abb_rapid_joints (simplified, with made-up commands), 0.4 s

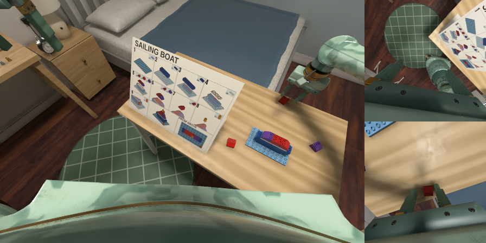R joints 79 54 -82 69 110 -94 82, 538 -456 75, -2 0 -100, 64 77 -1, 45. L joints 133 68 -102 109 157 -131 90, 415 329 380, 0 0 -100, 0 -100 0, 110. Torso joints 283. Base. Camera 139 -21 561, 47 4 -88, 5 -100 -2
T_ROB_R: MoveAbsJ [78.9,54.4,-82.3,68.5,109.9,-94.2,82.3], v10, fine, tool0;
T_ROB_R: g_MoveTo 44.6;
T_ROB_L: MoveAbsJ [133.3,67.6,-101.9,109.1,156.9,-130.6,90.1], v10, fine, tool0;
T_ROB_L: g_MoveTo 110.0;
Set_torso [282.5];
Set_base [0.0,0.0,0.0];

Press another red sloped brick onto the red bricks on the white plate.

T_ROB_R: MoveAbsJ [77.8,45.9,-81.5,49.3,108.7,-90.2,78.5], v200, fine, tool0;
T_ROB_L: MoveAbsJ [133.3,67.6,-101.9,109.0,156.9,-130.6,90.1], v10, fine, tool0;
Set_base [0.0,0.1,0.0];
